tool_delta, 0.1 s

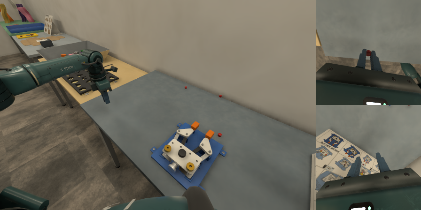R 425 286 156, 0 100 0, -10 0 100, 44. L -255 393 504, 0 100 1, 64 0 -77, 14. Base. Head 15 40. Camera 485, 0 64 76, 100 0 0

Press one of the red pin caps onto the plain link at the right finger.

R500500500 L517545482500499499492 B500500500 E500500
